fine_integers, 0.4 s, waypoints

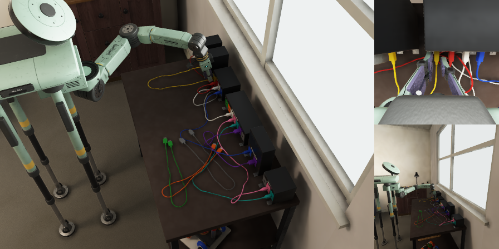R 819 2 68, 26 -1 -97, -4 -100 0, 17. Base. Camera 262 -1377 1483, 19 61 -77, 94 -33 -3
81857,155,6760,31082,-654,4063,1724,0,0,0

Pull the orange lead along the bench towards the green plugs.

78897,-2864,9518,31093,-564,3920,1725,-4,-1,-1
